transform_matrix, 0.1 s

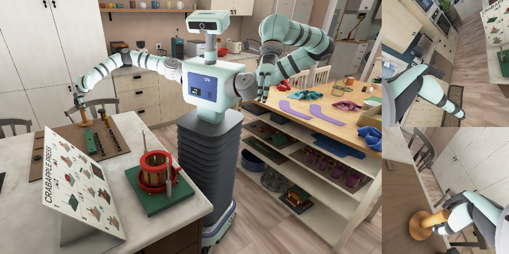R 445 -632 124, 0 0 -100, 11 -99 0, 44, tips 12 11 105, 18 68 105, 4 68 105. L 311 390 423, 0 0 -100, -91 -42 0, 81, tips 13 10 103, 18 -89 104, 3 -90 105. Base. Camera 924 603 644, -68 -54 -49, -63 78 1
right matrix: 0.993 0.114 0.000 0.445 0.114 -0.993 -0.001 -0.632 0.000 0.001 -1.000 0.124; gripper: 0.044; thumb: 0.012 0.011 0.105; index: 0.018 0.068 0.105; middle: 0.004 0.068 0.105
left matrix: 0.418 -0.909 -0.001 0.311 -0.909 -0.418 -0.003 0.390 0.002 0.002 -1.000 0.423; gripper: 0.081; thumb: 0.013 0.010 0.103; index: 0.018 -0.089 0.104; middle: 0.003 -0.090 0.105
base: 0.000 0.000 0.000

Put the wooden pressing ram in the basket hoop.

right matrix: 0.993 0.114 0.000 0.445 0.114 -0.993 -0.001 -0.630 0.000 0.001 -1.000 0.124; middle: 0.004 0.067 0.105
base: 0.000 0.000 0.001
